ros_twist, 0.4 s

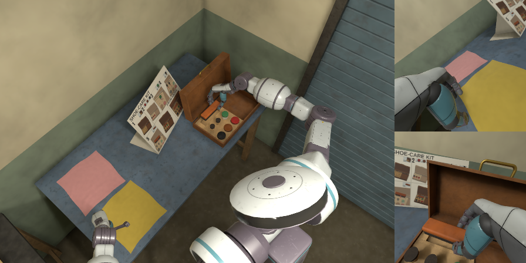R 718 -453 120, -9 35 -93, 99 13 -5, 36, tips 21 28 153, 29 84 155, 6 85 154. L 541 412 102, 1 0 -100, -100 4 -1, 50, tips 21 -23 153, 30 -93 155, 5 -93 155. Base. Camera -38 343 1608, 39 -34 -85, -66 -75 0

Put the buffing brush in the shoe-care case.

right_twist: {linear: {x: 0.004, y: 0.001, z: -0.020}, angular: {x: 0.00, y: 0.00, z: 0.00}}
right_gripper: {position: 0.021}
right_thumb: {thumb_x: 0.000, thumb_y: 0.000, thumb_z: 0.000}
right_index: {index_x: 0.000, index_y: 0.000, index_z: 0.000}
right_middle: {middle_x: 0.000, middle_y: 0.000, middle_z: 0.000}
left_twist: {linear: {x: 0.000, y: 0.000, z: 0.000}, angular: {x: 0.00, y: 0.00, z: 0.00}}
left_gripper: {position: 0.050}
left_thumb: {thumb_x: 0.000, thumb_y: 0.000, thumb_z: 0.000}
left_index: {index_x: 0.000, index_y: 0.000, index_z: 0.000}
left_middle: {middle_x: 0.000, middle_y: 0.000, middle_z: 0.000}
cmd_vel: {linear: {x: 0.000, y: 0.000}, angular: {z: 0.000}}
